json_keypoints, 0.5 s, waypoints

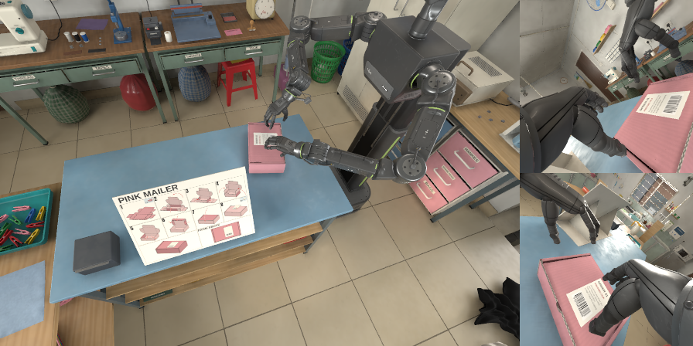R 558 -17 989, 3 9 -100, 98 21 4, 68, tips 8 -2 102, 20 77 108, 3 80 106, -11 80 102, -24 80 90. L 612 110 983, 33 -38 -86, -59 63 -50, 67, tips 12 1 105, 18 -80 105, 3 -77 106, -11 -77 103, -25 -77 91. Base. Camera 918 670 1777, -22 -49 -84, -95 32 6
{"right": {"points": [554.5, -27.7, 1108.9, 514.5, -25.9, 987.5, 600.7, -7.6, 991.4], "thumb": [8.2, -2.5, 102.4], "index": [20.4, 76.9, 107.6], "middle": [3.3, 79.7, 105.5], "ring": [-10.6, 79.8, 102.3], "little": [-23.7, 79.5, 90.0]}, "left": {"points": [572.1, 155.2, 1086.2, 586.3, 137.0, 960.7, 637.2, 82.0, 1004.5], "thumb": [12.2, 0.9, 105.0], "index": [17.7, -79.7, 105.5], "middle": [3.4, -77.3, 105.7], "ring": [-10.9, -77.4, 103.1], "little": [-24.6, -76.7, 91.2]}, "base": [0.0, 0.0, 0.000]}

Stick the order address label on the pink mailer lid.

{"right": {"points": [524.1, -123.7, 1151.7, 495.7, -124.3, 1026.9, 582.0, -104.1, 1039.2], "thumb": [11.1, -2.8, 104.0], "index": [18.7, 80.7, 106.3], "middle": [2.9, 80.5, 105.5], "ring": [-10.5, 81.2, 102.4], "little": [-23.1, 79.5, 90.2]}, "left": {"points": [520.1, 188.7, 1147.3, 517.3, 184.6, 1019.3, 592.2, 145.6, 1050.5], "thumb": [12.3, 1.9, 104.8], "index": [17.6, -80.9, 105.1], "middle": [3.0, -80.8, 105.1], "ring": [-10.8, -81.0, 102.0], "little": [-23.1, -81.7, 88.6]}, "base": [0.1, -0.1, 0.000]}
